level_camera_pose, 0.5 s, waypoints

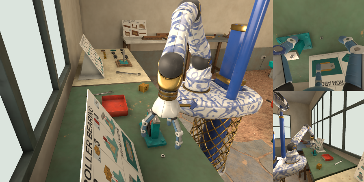R 106 405 462, 1 100 -1, -45 -1 -89, 121, tips 0 -69 147, 59 34 147, -59 34 147. Base. Camera 508, 1 46 89, 100 -2 0
R527601365501600499455499411121t500500500i500500500m500500500 B500500500

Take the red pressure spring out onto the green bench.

R522590386502600499507499400122
